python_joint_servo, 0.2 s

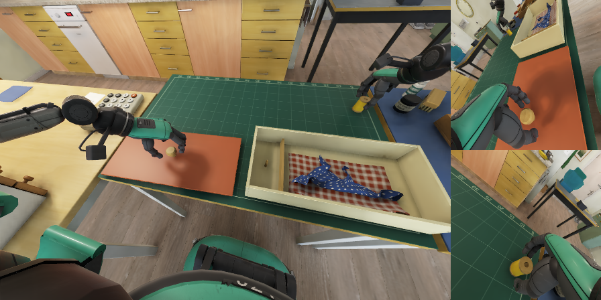R joints 80 39 -57 61 57 -60 14, 741 -306 46, 0 -1 -100, 100 6 0, 50, tips 15 15 124, 23 79 125, 6 79 125, -10 40 66, -21 39 59. L joints 90 106 -91 136 101 -45 -31, 377 283 44, 0 1 -100, -61 79 1, 49, tips 15 -15 124, 24 -79 125, 6 -79 125, -10 -40 66, -21 -39 60. Torso joints 164. Base. Camera 187 23 422, 52 21 -83, 27 -96 -7
right.servo_j([1.401, 0.679, -0.994, 1.058, 0.991, -1.043, 0.240])
right.gripper.move(0.050)
right.move_thumb(0.015, 0.015, 0.124)
right.move_index(0.023, 0.079, 0.125)
right.move_middle(0.006, 0.079, 0.125)
right.move_ring(-0.010, 0.040, 0.066)
right.move_little(-0.021, 0.039, 0.059)
left.servo_j([1.578, 1.847, -1.590, 2.366, 1.759, -0.779, -0.546])
left.gripper.move(0.049)
left.move_thumb(0.015, -0.015, 0.124)
left.move_index(0.024, -0.079, 0.125)
left.move_middle(0.006, -0.079, 0.125)
left.move_ring(-0.010, -0.040, 0.066)
left.move_little(-0.021, -0.039, 0.060)
torso.move(0.164)
base.move(0.000, 0.000, 0.000)

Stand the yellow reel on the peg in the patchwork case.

right.gripper.move(0.039)
right.move_thumb(0.015, 0.020, 0.124)
right.move_index(0.023, 0.075, 0.125)
right.move_middle(0.006, 0.074, 0.125)
left.gripper.move(0.039)
left.move_thumb(0.015, -0.021, 0.124)
left.move_index(0.024, -0.074, 0.125)
left.move_middle(0.006, -0.074, 0.125)
